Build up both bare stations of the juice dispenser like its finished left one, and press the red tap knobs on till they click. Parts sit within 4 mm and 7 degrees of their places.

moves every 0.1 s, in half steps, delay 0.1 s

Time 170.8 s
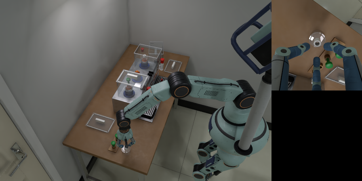C546 R476811442501600500407501536037t500474647i523513646m477513647e546698453

hold
R500500500
R500506500
R499518501
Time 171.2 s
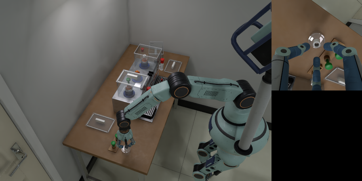C546 R476811442500600500407500536037t500474647i523513646m477513647e546698453

R500530503
R501538501
R500536500t500502499i498499499m502499499
R500530500t500505499i494497498m506497498
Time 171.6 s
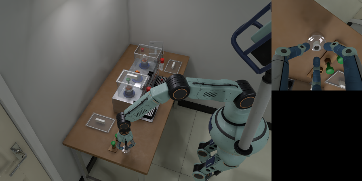C546 R476817442500600500407500536037t500474647i523513646m477513647e545702453

R500520500t500501500i499500500m501499500
R500512500t500503499i496498499m504498499
Rt500499501i501501501m499501501
Rt500503499i497498499m504498499
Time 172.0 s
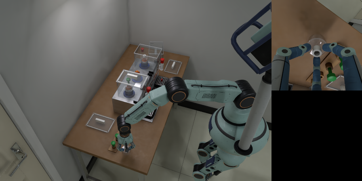C546 R476822442500600500407500536030t500477646i520512646m480511646e544706453

Rt500506501i495497501m505497501
Rt500511501i492495501m509495501
Rt500510501i492495501
Rt500502498i497498498m503498498
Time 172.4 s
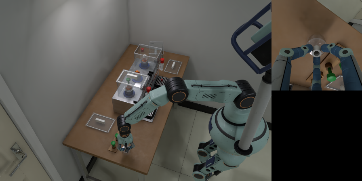C546 R476822442500600500407500536020t500482647i516509646m485509647e544706453

Rt500504496i493496495m507495495
Rt500507494i490494492m511493492
Rt500508496i491495495m510494494
hold
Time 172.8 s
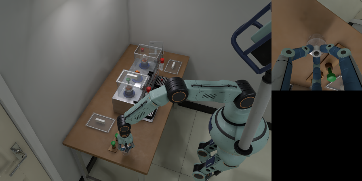C546 R476822442500600500407500536016t500483646i514508646m487508646e544706453

Rm508495495
hold
Rt500507497i492495496
R500492500
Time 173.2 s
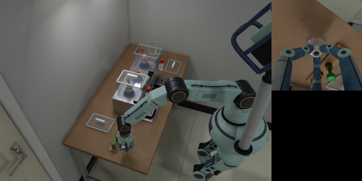C546 R476822442500600500407500536016t500483646i514508645m487508645e544706453

R500470500
R500444500
R500420500
R500406500
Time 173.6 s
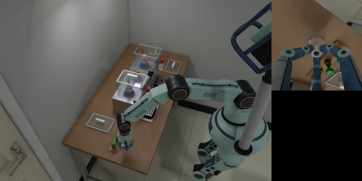C546 R476815442500600500407500536016t500483646i514508645m487508645e545701453

R500406500
R501420499
R500442500m508494496
R500464500
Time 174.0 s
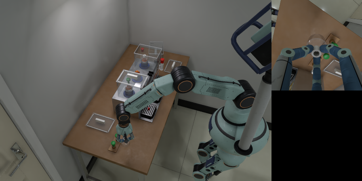C546 R476796442500600500407500536016t500483646i514508645m487508645e550688454

R499482501
hold
hold
hold
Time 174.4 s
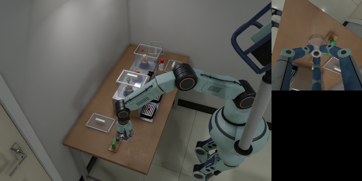C546 R476791442500600500407500536016t500483646i514508645m487508646e551685454

B502498500
B506494500
B511490500
B517485500
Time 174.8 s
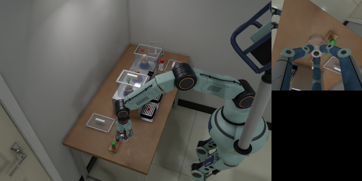C546 R475791444500600500407500536016t500483646i514508645m487508646e550686455

R499502501 B522480500
B525476500
B529473500
Ri492494496m507493496 B532470500
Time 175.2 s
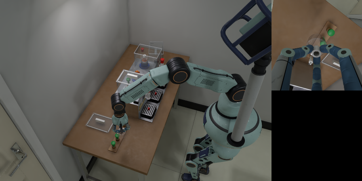C546 R469791456500600500407500536016t500483646i514508645m487508646e545686466

B535468500
B538466500
B539464500
B539463500
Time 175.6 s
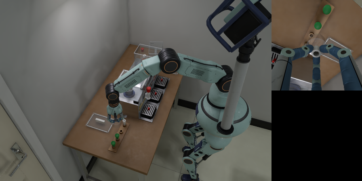C546 R460791475500600500407500536016t500483646i514508645m486507646e536686485

B539463500
B539464500
B538466500
B536467500
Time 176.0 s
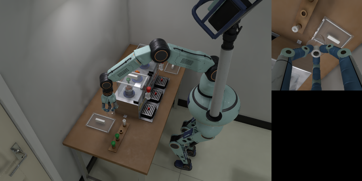C546 R450791497500600499407500536016t500483646i514508645m486507646e526686507

B534469500
B531471500
B527475500
B523479500
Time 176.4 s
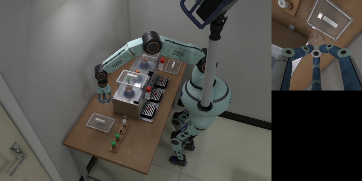C546 R441791515500600499407500536016t500483646i514508645m486507646e517686525

B519483500
B514487500
B509491500
hold
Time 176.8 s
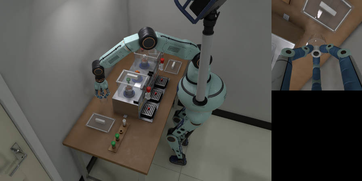C546 R437791524500600499407500536016t500483646i514508645m486507646e511686536

Rt500508496i494494496
hold
hold
hold
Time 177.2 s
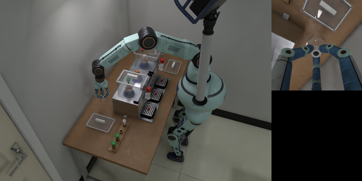C546 R436791524500600500407500536016t500483646i514507645m486507646e511686537

R503486520
R506470540
R511454559
R517444576
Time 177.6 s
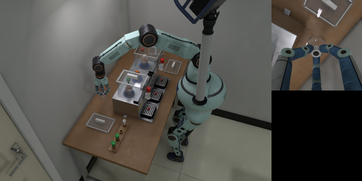C546 R437786531500600499407500536016t500483646i514507645m486507646e512683539

R521438584500496500500
R528440582501492499500
R535442578501486499500
R542444577501480499500
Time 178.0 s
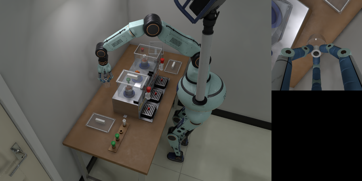C546 R442773549500600500405500532016t500483646i514507645m486507646e519672548

R551446571501476499500
R558448564500472500500
R566452555499470499500
R575456547500468497500
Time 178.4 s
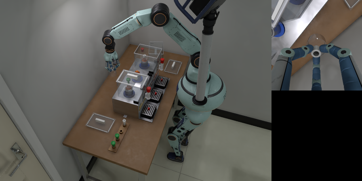C546 R454762564499600499401499513016t500483646i514507645m486507646e529660555

R582464537501468499500
R588472529501470499500
R595486519501470499500
R596500509500470497500
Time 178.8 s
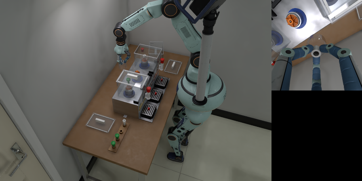C546 R473755571499600499401499489016t500483646i514507645m486507646e544649557

R590516503500474497500
R581528499500478497500
R557530497501484499500
R534526497501490499500
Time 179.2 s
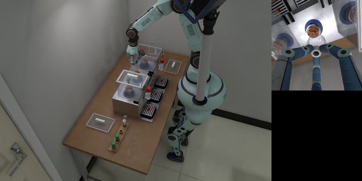C546 R492759572500600500404500470016t500483646i514507645m486507646e557642556

R517516497
hold
hold
hold
R500502500
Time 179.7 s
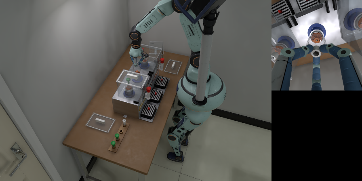C546 R495762572500600500405500468016t500483646i514507645m486507646e558641556

R500506500
R499510499
R499512499
R501512499
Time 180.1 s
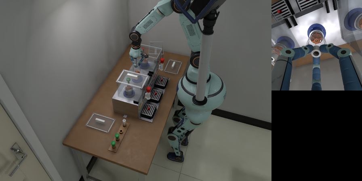C546 R495763571500600500405500468016t500483646i514507645m486507646e557642556

R501510499501500499500
R501510499
R500512500
R500512500
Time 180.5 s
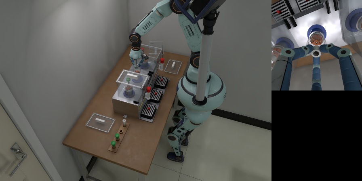C546 R495766571501600501405501468016t500483646i514507645m486507646e555642557

R500510500
R500510500
R500512500
R500512500
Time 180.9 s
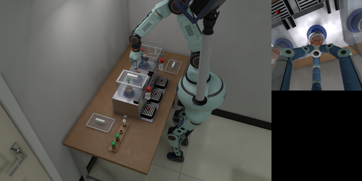C546 R495768571501600501405501468016t500483646i514507645m486507646e554643557

R500510500
R500510500
R500512500
R500512500
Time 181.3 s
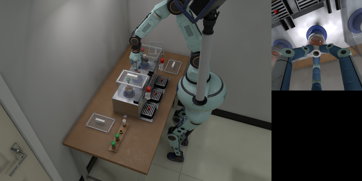C546 R495771571501600501405501468016t500483646i514507645m486507646e552644557

R500510500
R500510500
R500508500
R500500500i494496497
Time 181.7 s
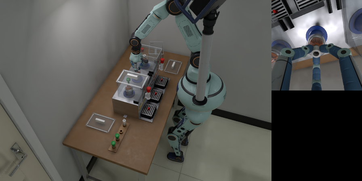C546 R495773571501600501405501468016t500483646i514507645m487507645e551645558

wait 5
Rt500507497i494496498m506495497
R501500499t500503499i498498499m503498499
Rt500499500i501500500m499500500
Rt500497500i502501500m498501500
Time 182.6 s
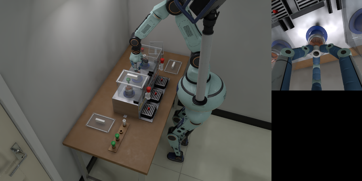C546 R495772571501600501405501468017t500483646i514508646m486507646e551645558

Rt500495500i504502500m496502500
Rt500493500i507504500m492505500
Ri506504501m492505501
Rm492505501
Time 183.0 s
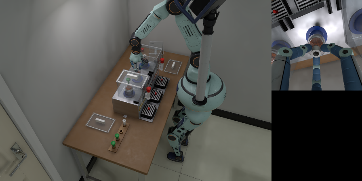C546 R495772571501600501405501468026t500477646i518510645m483509646e551645558

Rm495504501
R500484500m499501500
R500464503t500496500i504503500m497502500
R503440508500498500500t500484501i515509500m488507500
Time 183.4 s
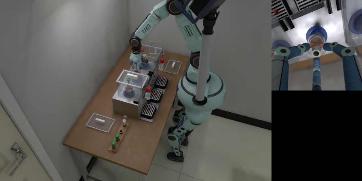C546 R495771571501600501405501468037t500474646i522512646m476514647e552644557

R507422516500494500500t500472501i524514500m477513500
R513420530500490500500t500465500i531518500m470517500
R520428548500486500500t500462500i534520500m466519500
R525442565499480499500t500468498i532519497m468518497
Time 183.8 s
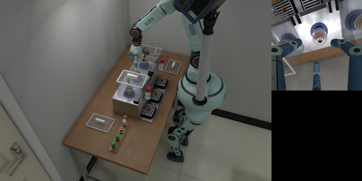C546 R497756575501600501407501464085t500448647i543525647m457525647e562640556

R529458572499476499500t500480497m479512496
R532472578501474499500t500487496
R532480581501474499500
R534486582501474499500t500497499
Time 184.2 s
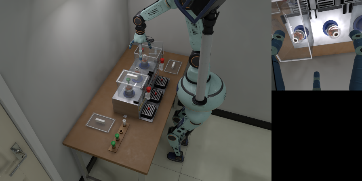C546 R502746588500600500413500450142t500417645i573543645m427542645e569637558

R535490584501474499500
R534492582500474500500
R534494582500472500500t500501500
R534496582501472499500
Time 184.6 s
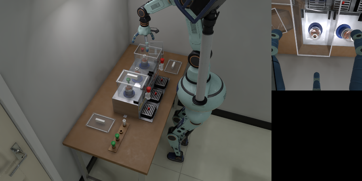C546 R511743609500600500427500432142t500412644i575544644m425543644e570638562

R534498582501474499500
R534502582501474499500
R534506582501474499500
R532514581500474500500
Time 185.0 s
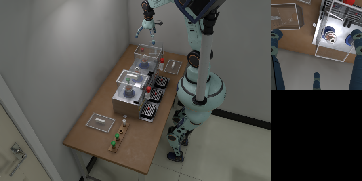C546 R518742627500600499443500418142t500413644i575544644m425543644e569640569

R534524579500474500500
R532538575503476500500
R528552571503478500500
R525562565500478500500
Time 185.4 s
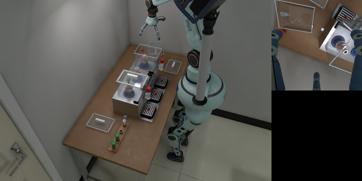C546 R525748645500600499460499408142t500413644i575544644m425543644e566644580

R525568559500480500500
R524570558503482500500
R522570557503482500500
R522572557501482501500
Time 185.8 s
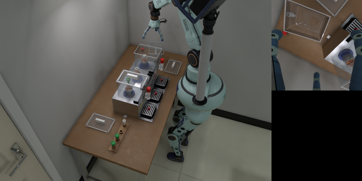C546 R531762659500600499475499403142t500413644i575544644m425543644e564652594

R522572554501482501500
R520570548501484499500
R515566538501488499500
R511554525501492501500
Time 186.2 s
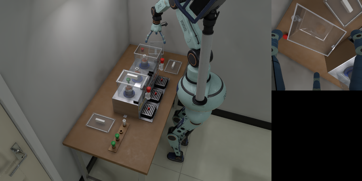C546 R536778670500600499488499401142t500413644i575544644m425543644e562663607

R507538516501494501500
R504520507
R501506501
hold
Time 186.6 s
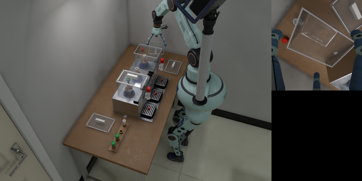C546 R537787675500600500493500400142t500413644i575544644m425543644e562669612

hold
R499516501
R499532501
R499542501
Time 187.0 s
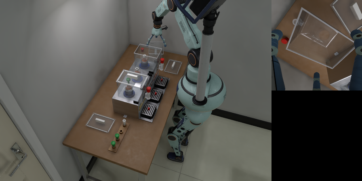C546 R537788675500600500493500400142t500413644i575544644m425543644e561670612

R497542500t500502501i498498501
R499536501t500506503i492495504m506497503
R500528500t500503502i498498501m503499502
R500516500t500506503i491495504m508496504
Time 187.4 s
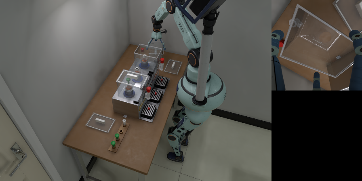C546 R537798675500600500493500400142t500417645i571541646m427542645e560675616

Rt500499500i501501499m499500500
Rm499501499
Rt500501500i497498501m503498501
Rt500510503i485492504m514492504
Rt500518505i476486506m524486506
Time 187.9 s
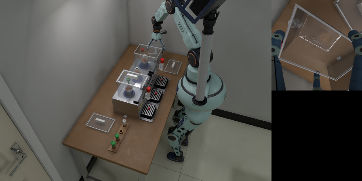C546 R537799675500600500493500400142t500418647i571540646m430540647e559676616

Rt500519505i473485506m526486505
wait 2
R500476497500502500500
R500448494t500516504
R496418490500506500500
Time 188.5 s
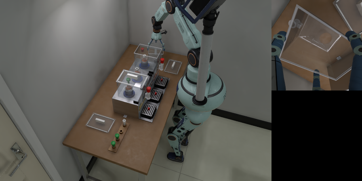C546 R537798675500600500492500400138t500423648i568538647m433538648e560675616

R494398483499508499500
R493388479499510499500i475488505m526488505
R493392476500512500500
R492392475500512500500
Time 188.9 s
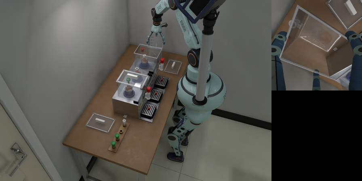C546 R536777671500600500486500401138t500423648i568538648m433537648e562663606

R492392475499512499500
R492392475499514499500
R492394475499514501500i474489505m527489505
R493392473499512501500
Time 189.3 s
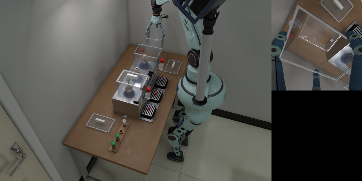C546 R534754666501600501476501403138t500423648i568538648m433537648e566652594

R493394473499512499500
R490394473499514499500
R489394472500514500500
R490404465500518500500
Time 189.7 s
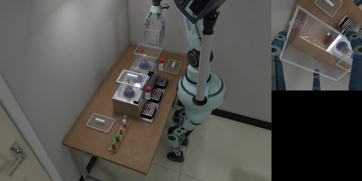C546 R532730660501600501467501406138t500423648i568538647m433538648e569645584

R487416456499522501500
R483438443499528501500t500514503i473490505
R480462432500534500500
R479478428499536499500
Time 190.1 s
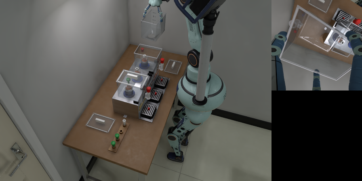C546 R529712650500600501451501413138t500423648i568538647m433538648e572640574

R478486426497536500500m527490505
R478492426499536501500
R479492428499536501500
R480494426499536501500
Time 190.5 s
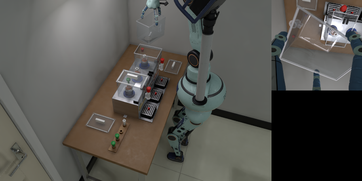C546 R525709633501600501429501430138t500424649i567539647m433538648e576637564

R479496425499536501500
R478498426499536501500
R479500428500536500500t500512503i473490505m528490505
R479502428500536500500
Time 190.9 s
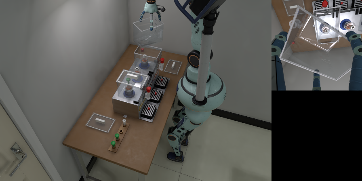C546 R520709617500600501412501452138t500424649i567539647m433538648e580635556

R478502426499536501500
R480504426499536501500
R480506426499536501500
R479508428499536501500
